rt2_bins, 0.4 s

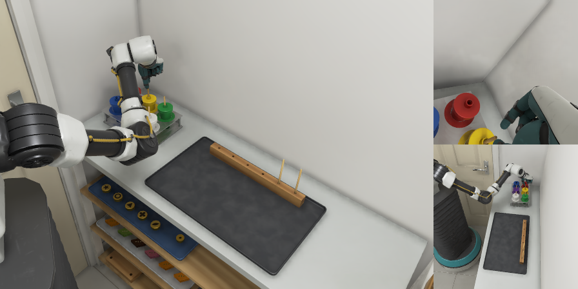R 546 -525 1017, 3 -1 -100, 92 -39 3, 7, tips 15 31 124, 16 63 125, 7 44 69, -10 40 62, -22 40 56. Base. Camera -626 -272 1815, 67 -31 -67, -37 -93 5

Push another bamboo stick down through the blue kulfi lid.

0 137 133 139 128 133 128 236 128 128 128 128 128 128 128 128 130 128 128 130 128 128 130 128 128 128
